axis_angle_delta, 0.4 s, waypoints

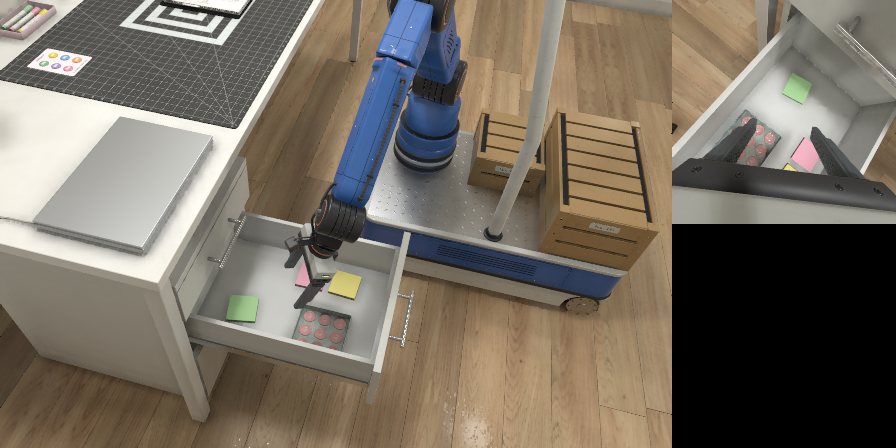R 502 702 153, 35 5 -94, 49 -86 14, 100. Camera 275 1417 1247, 12 -64 -76, -97 -25 5

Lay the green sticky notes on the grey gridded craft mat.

position: 10.4 1.1 -6.8; rotation: 0.40 0.01 -0.91 20.8
